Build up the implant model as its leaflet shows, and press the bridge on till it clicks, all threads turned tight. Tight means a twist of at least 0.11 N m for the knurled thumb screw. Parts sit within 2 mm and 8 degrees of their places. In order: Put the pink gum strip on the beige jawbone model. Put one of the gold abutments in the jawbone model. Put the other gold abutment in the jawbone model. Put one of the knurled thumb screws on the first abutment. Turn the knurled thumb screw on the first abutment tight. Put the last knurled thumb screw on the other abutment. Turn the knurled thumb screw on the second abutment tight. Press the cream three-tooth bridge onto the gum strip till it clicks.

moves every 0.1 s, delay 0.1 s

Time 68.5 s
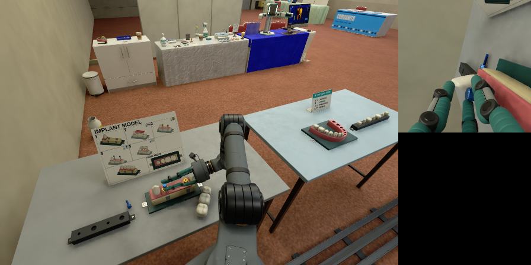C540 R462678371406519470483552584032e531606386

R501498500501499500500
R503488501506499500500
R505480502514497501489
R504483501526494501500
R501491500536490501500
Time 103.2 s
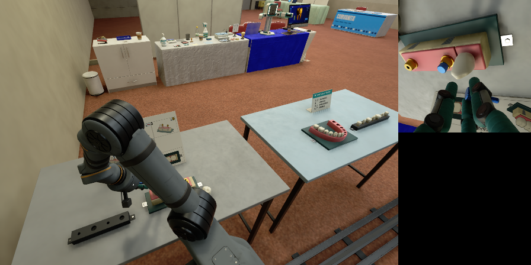C540 R447667366527584547451555432021e458556320

R531488512511478472500
R531488513511480471500
R531489513510481469500e476524493
R530490512509483468500e478530494
R531492512508486468500
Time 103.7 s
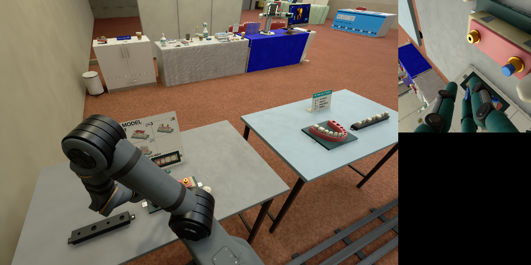C540 R464660373538553575515577438021e448563315

R531496511508488467500
R529502510508491467500e483559495
R527508509507493468500e493565496
R523517507505496478500
R511523504502498488500
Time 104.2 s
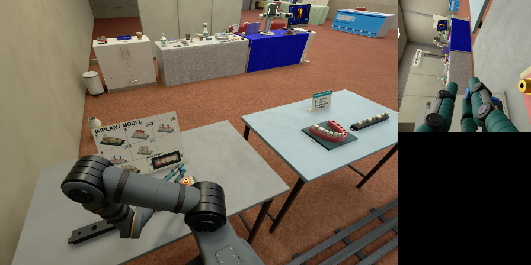C540 R481660379542514589570557458021e437592312

R503517501500500495500
hold
hold
hold
hold
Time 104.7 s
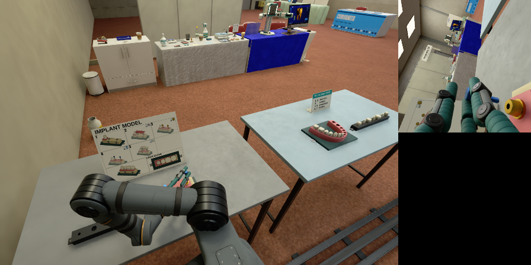C540 R484667380542508590577550460021e434606313

R498502499
R499505499
R499506499501500500500
R498505499
R499505499500500501500
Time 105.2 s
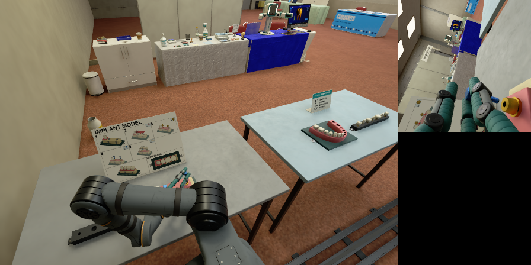C540 R483669379542507590577550460021e433609312

R500505499
R500505500
R500506500
R500506500
R500505500
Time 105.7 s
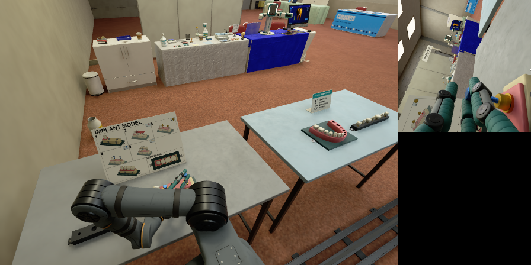C540 R483672379542507590576551460021e433611312

R500505500
R500506500
R500506500
R500506500
R500505500
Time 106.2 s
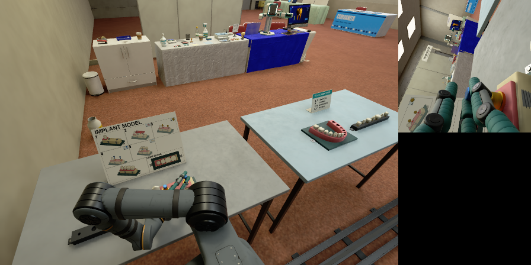C540 R483675379542507590576551460021e433614312

R500505500
R500506500
R500506500
R500505500
hold
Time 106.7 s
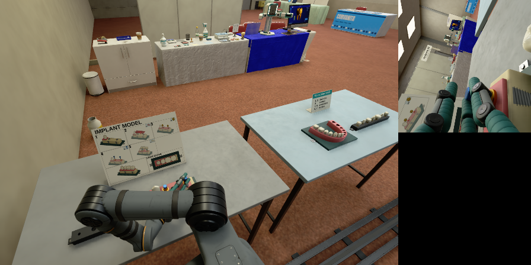C540 R483678379542507590576551460021e432618312

R500501500
hold
hold
R500500500500500500511
hold
hold
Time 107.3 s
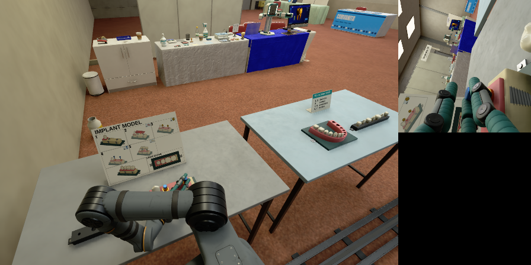C540 R483679379542507590576551460021e432618312

hold
hold
hold
R499494499499500500500
R498484497495500500500
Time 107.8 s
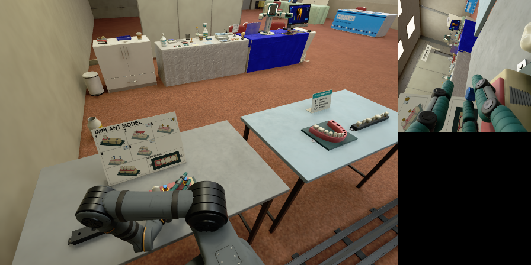C540 R483679379542508590576551460032e432618312

R499482497488499499491
R501489499480498499500
R502496501475497499500
R502500503473497499500e549433524
R502502503473496500500e564436527
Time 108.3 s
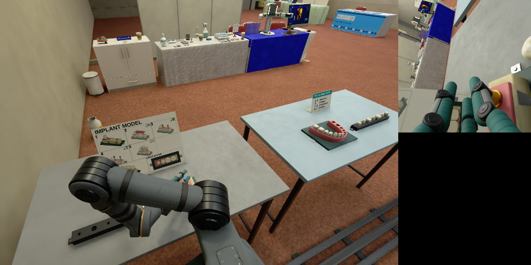C540 R483673378539537584579534449023e439592315

R502502503473494501500e567445527
R501502502473493501500e569454525
R500502502474492502500e567464522
R501502502474491503500e563470520
R501501502474490503500e556476518
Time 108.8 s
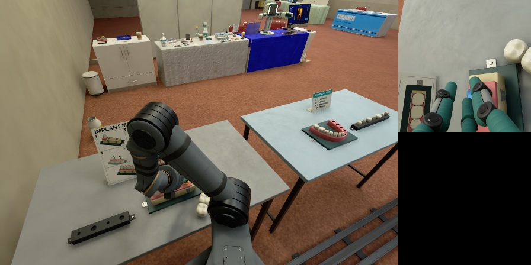C540 R483673380528575560586508449023e475563329

R500501502476490504500
R499500501479491505500
R499500501481492505500
R499500501483492505500
R500500501484491505500
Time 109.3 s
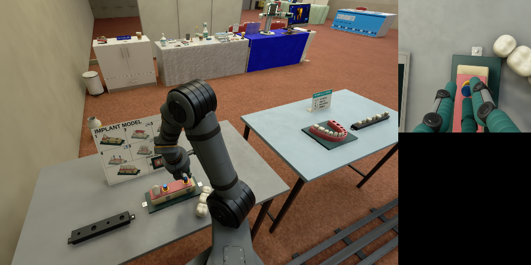C540 R484672381512596525594497466023e497552339

R500500501485491505500
R500500501485492506500
R500500500485492507500
R499499499489494505500
hold
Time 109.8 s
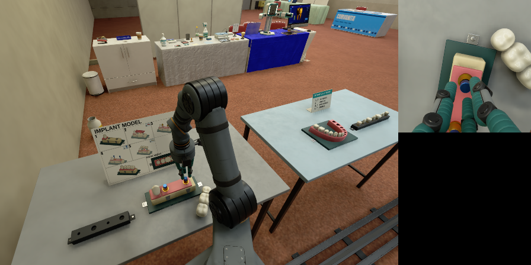C540 R484672381501600502598499479023e503554346

hold
hold
R501507500
R500513499
R499514499
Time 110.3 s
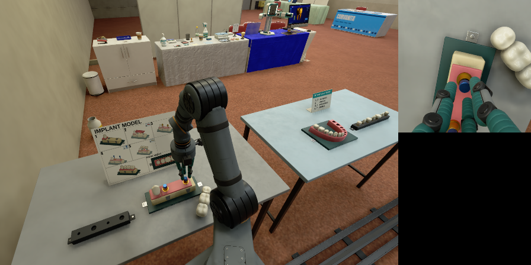C540 R484674381500600500598500480023e503555348

R500511499
R500506499
hold
R500500500
R500500501500499500488
hold
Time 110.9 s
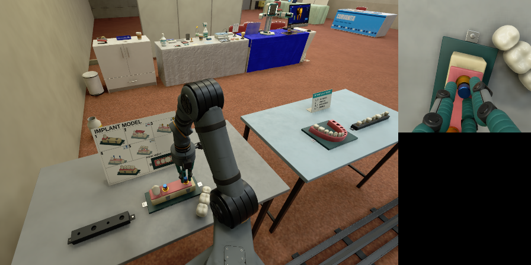C540 R484678381500600500598500481023e502557350

hold
hold
hold
hold
R500499500500504500500
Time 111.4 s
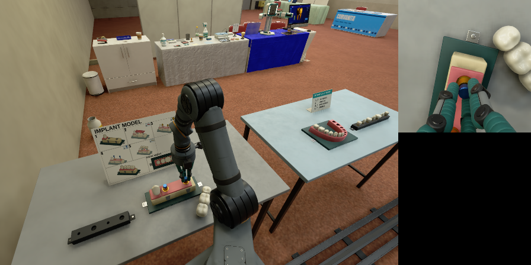C540 R484678381500600500598500481017e502557350

R500500500500523500500e504500499
R500500500500543500500
R500500500501552500500
R500500500500553500500
R500500500500553500500
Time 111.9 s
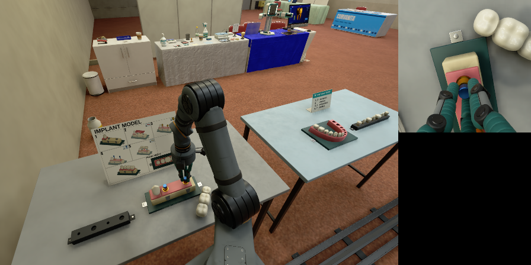C540 R484678381500600500573500432017e502558350

R500500500500554499500
R500500500500554499500
R500500500500554500500
R500500500500554500500
R500500500500553500500
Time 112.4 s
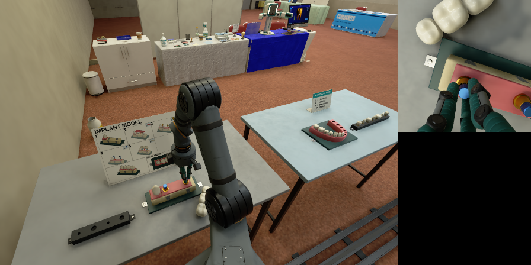C540 R484678381500600500479500402017e500557351

R500500500500553500500
R500500500500553499500
R500500500500553499500
R500500500500553500500
R500500500501554500500
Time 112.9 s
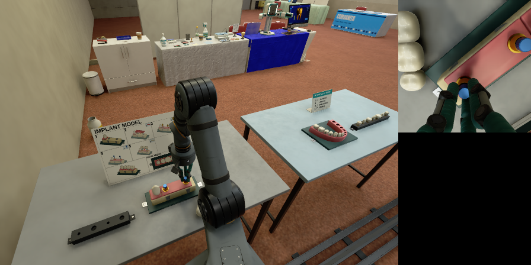C540 R484678381500600500403500477017e497556351

R500500500500554499500
R500500500500554499500
R500500500500553499500
R500500500501553499500
R500500500501553499500
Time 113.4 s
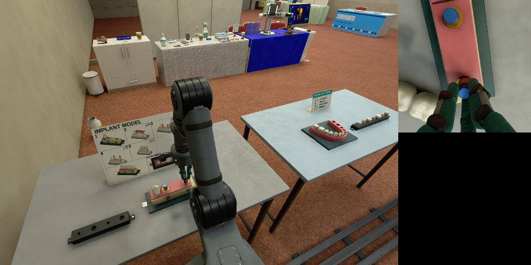C540 R484678381500600499423500564017e495556350

R500500500500554499500
R500500500500554500500
R500500500500553499500
R499500500500550499510
R499500499500531499506
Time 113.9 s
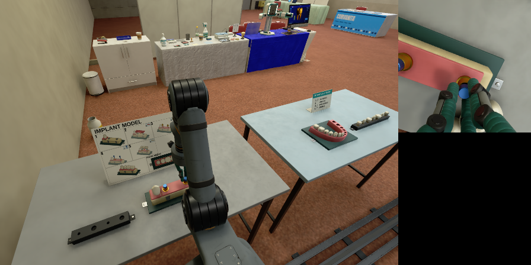C540 R484678381500600500515500599017e492556349

R500500499500511500500
R501500500
R500500500500496500500
R500500500500477500500
R500500500500458500500
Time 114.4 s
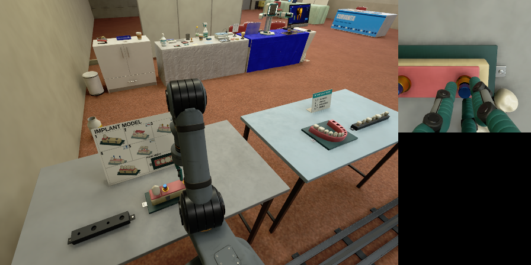C540 R484678381500600500540500592023e492556349

R500500500500450500500
R500500500500448501500
R500500500500448501500
R500500501500449501500
R500500501500449500500
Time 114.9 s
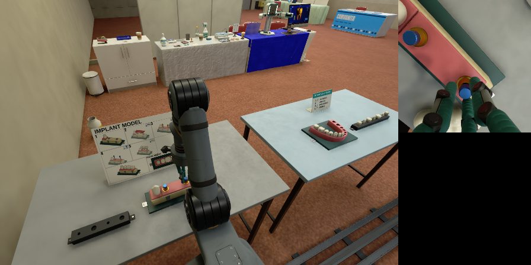C540 R484678381500600500444500583023e494556350

R500500500500449500500
R500500500499449501500
R501500500499449501500
R501500500500449501500
R500500500500449500500
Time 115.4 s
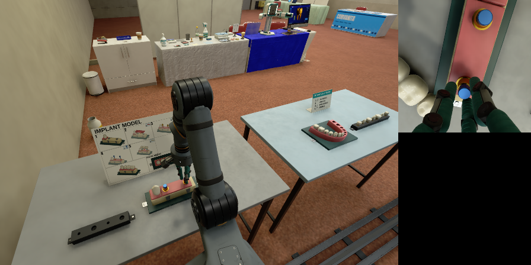C540 R484678381500600500400500508023e496556350

R499500500500449500500
R500500500499449501500
R501500500499449501500
R501500500500449500500
R500500500500448500500
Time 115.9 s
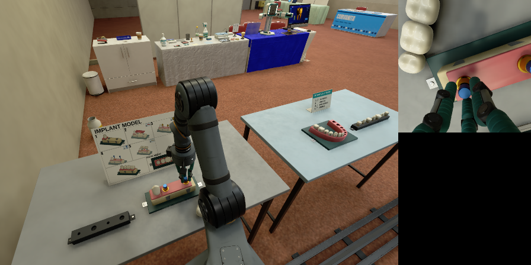C540 R484678381500600500438500422023e498556350

R499500500499449500500
R500500500499449501500
R500500500500448501500
R500500500500448500500
R500500500500449500500
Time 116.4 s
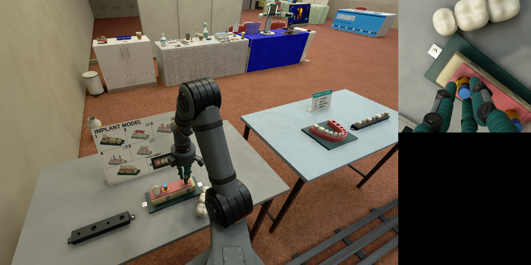C540 R484678381500600500541500409023e500557350

R500500500499449501500
R500500500499451501500
R500500500500460500500
R500500501500471500500
R500500500500484500500
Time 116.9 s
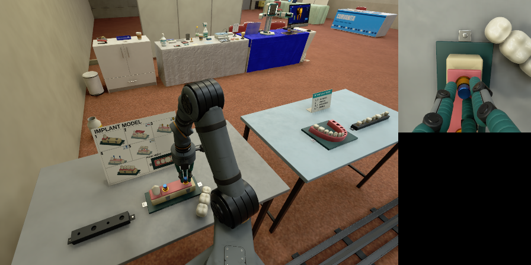C540 R484678381500600500595500467023e502558350

R500500500
hold
hold
R500500500500501500488
hold
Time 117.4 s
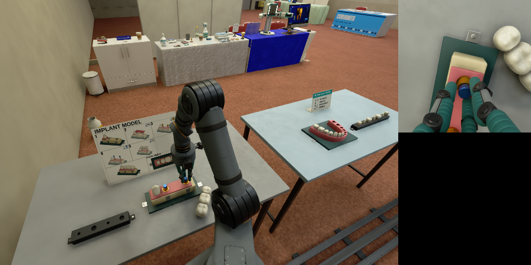C540 R484678381500600500598500481023e502558350

hold
hold
hold
hold
R500500500500503500500
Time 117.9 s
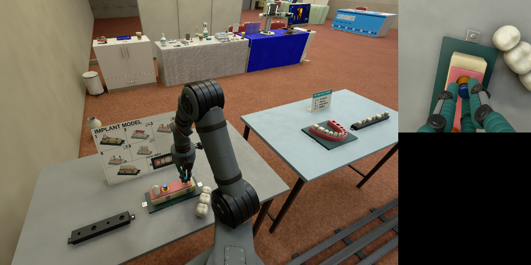C540 R484678381500600500598500480017e502558350

R500500500500522500500
R500500500500543500500
R500500500500552500500
R500500500500553500500
R500500500500554499500
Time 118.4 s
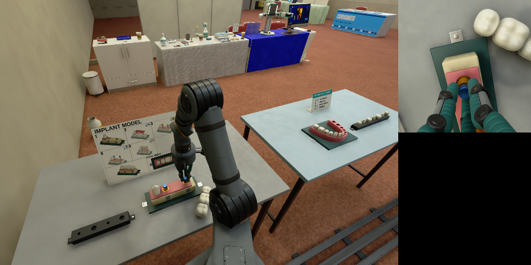C540 R484678381500600500574500433017e501557351

R500500500500554499500
R500500500500553499500
R500500500500553500500
R500500500501553500500
R500500500500554499500
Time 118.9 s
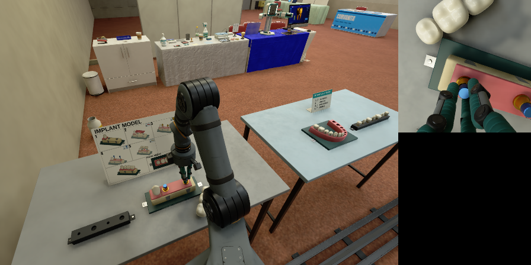C540 R484679381500600500480500402017e499557351

R500500500500554499500
R500500500500553500500
R500500500500553500500
R500500500500554499500e499500500
R500500500500553499500
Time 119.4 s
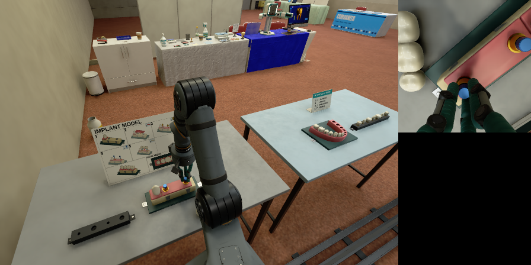C540 R484679381500600500406500467017e497556351

R500500500500554500500
R500500500501554500500
R500500500501553499500
R500500500500554499500
R500500500500553499500
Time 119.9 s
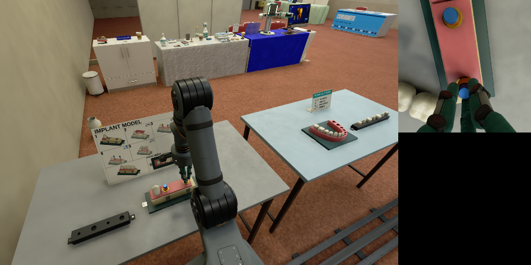C540 R484679381500600500423500564017e495556350

R500500500500553499500
R500500500500554499500
R499500500500554499500
R499500500500549499510
R499500500500530500506
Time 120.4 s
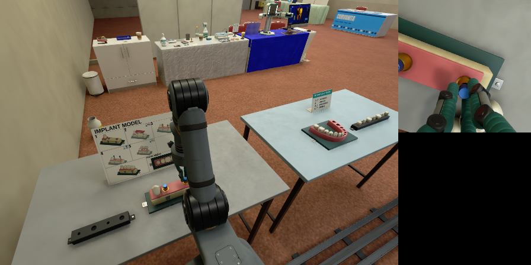C540 R484679381500600500516500599017e492556349

R500500499500510500500
hold
R500500500500496500500
R500500500500477500500
R500500500500458500500
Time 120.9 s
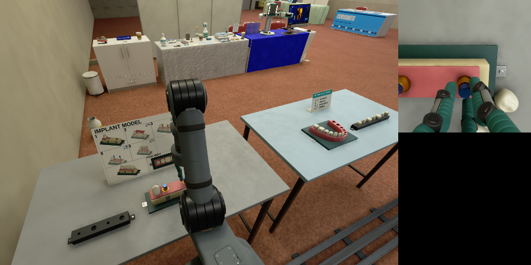C540 R484679381500600500540500592023e492556349

R500500500500450500500
R500500501500449500500
R500500501500449501500
R500500500500448501500
R501500500500449501500
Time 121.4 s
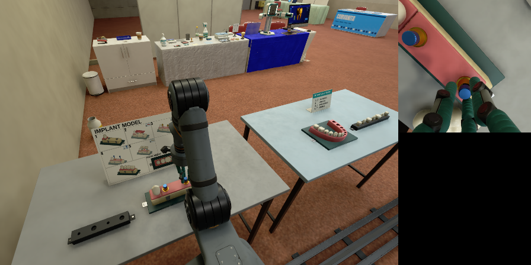C540 R484679381500600500444500583023e494556350

R500500500499449501500
R500500500499449500500
R500500500500448500500
R500500500500449501500
R500500500499449501500
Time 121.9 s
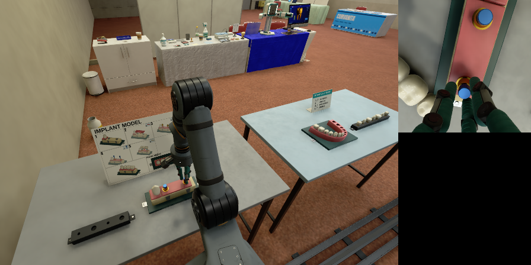C540 R484679381501600500400501508023e496556350

R501500500499449501500
R500500500500449501500
R500500500500449500500
R500500500500449500500
R500500500499448500500
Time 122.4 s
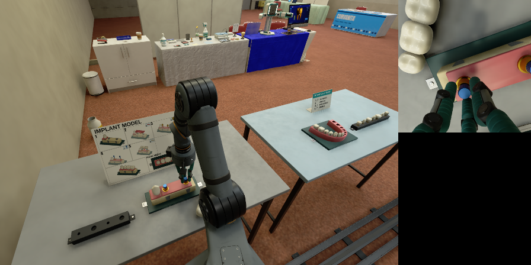C540 R484679381500600500438501422023e498556351

R500500500499449501500
R500500500500449501500
R500500500500448500500
R500500500500448500500
R500500500499449501500
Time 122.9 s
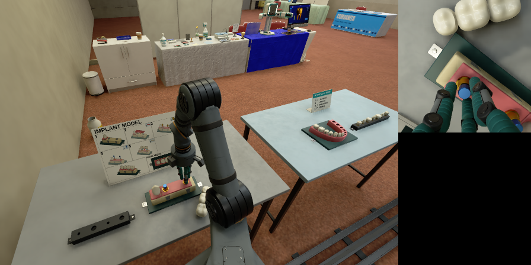C540 R484679381500600500542500409023e500557351

R500500500499449501500
R501500500500451500500
R500500501500460500500
R499500501500471500500
R500500500500485501500
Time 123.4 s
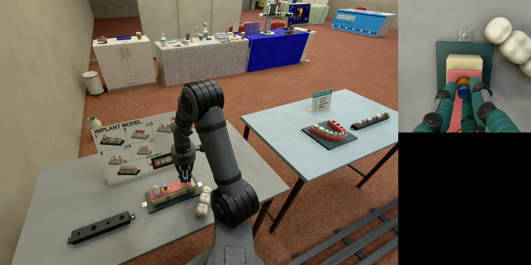C540 R484679381500600500595500468023e502558351

hold
R501500500500500500500
R500500500500500500488
hold
hold
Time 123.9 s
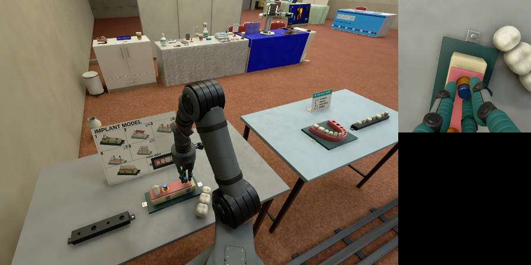C540 R484679381500600500598500481023e502558351

R500500500
hold
hold
R500500500500504500500
R500500500500523499500
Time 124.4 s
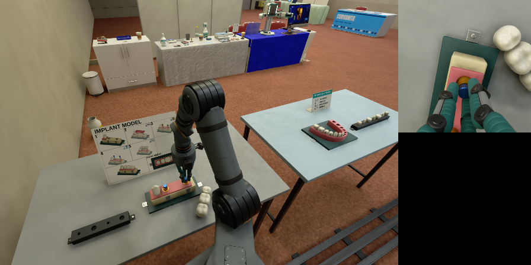C540 R484679381500600500598500481017e502558351

R500500500500543499500
R500500500500551500500
R500500500500553500500
R500500500500553499500
R500500500500554499500
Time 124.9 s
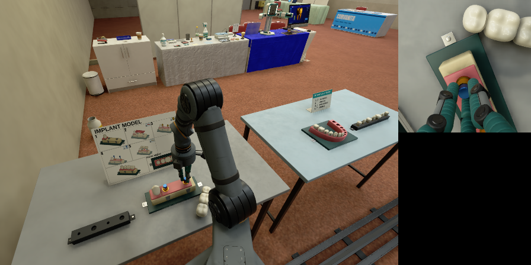C540 R484679381500600500558500419017e501557351

R500500500500554499500
R500500500500553500500
R500500500500553500500
R500500500500554499500
R500500500500554499500
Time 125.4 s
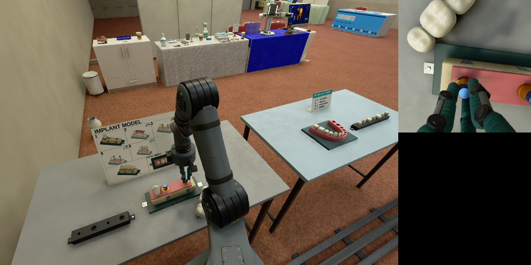C540 R484679381500600500460500408017e499557351

R500500500500554499500
R500500500501553500500
R500500500501553499500
R500500500500554499500
R500500500500553500500e499500500
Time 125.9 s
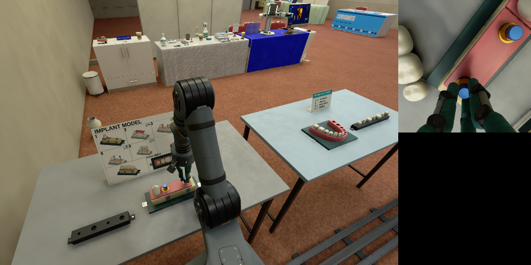C540 R484679381500600500401500487017e496556351

R500500500500553500500
R500500500500553500500
R500500500500554499500
R500500500500554499500
R500500500500553499500
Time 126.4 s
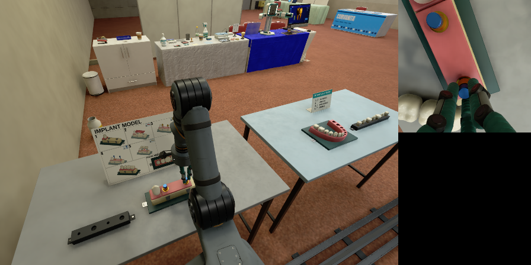C540 R484679381500600499438500578017e494556350

R500500500500553499500
R499500500500554499500
R499500500500549499500
R500500500500530499500
R500500500500510499500
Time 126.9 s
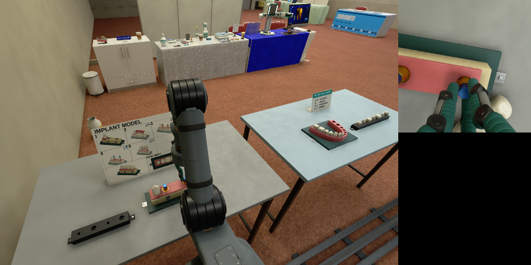C540 R484679381500600500533501594017e492556349

hold
R500500500500500500500
hold
hold
R500500500500500500510
R500500500500500500506
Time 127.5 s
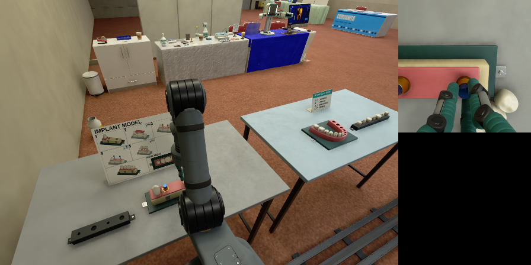C540 R484679381500600500542500591017e491556349

hold
hold
R499500499500496500500
R500500499500478500500
R500500500500459500500
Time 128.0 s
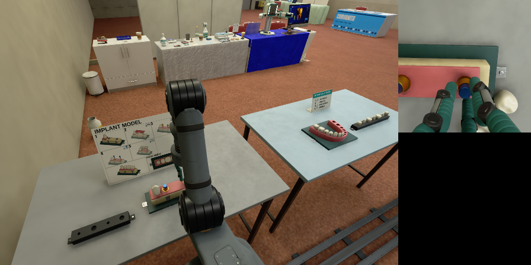C540 R484679381500600500535500594023e491556349

R501500501500450501500
R500500501500448501500
R500500500500449501500
R500500500499449500500
R500500500499449500500
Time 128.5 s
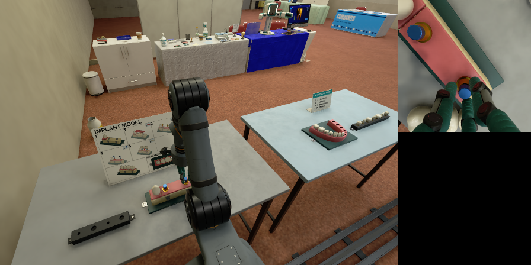C540 R484679381500600500444500583023e493556350

R500500500500449501500
R501500500500449501500
R501500500500448501500
R500500500499449501500
R500500500499450500500
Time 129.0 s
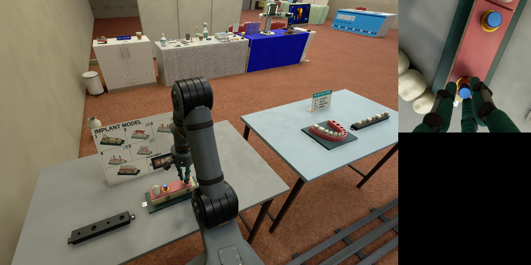C540 R484679381500600500400500498023e496556350

R500500500500449500500
R500500500500449501500
R500500500499449501500
R500500501499449500500
R500500500500448500500
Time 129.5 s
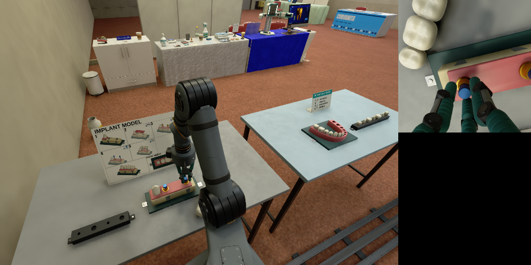C540 R484679381501600500454500411023e498557351

R500500500500448501500
R500500500499449501500
R500500500499449500500
R500501500500449500500
R500500500500449501500
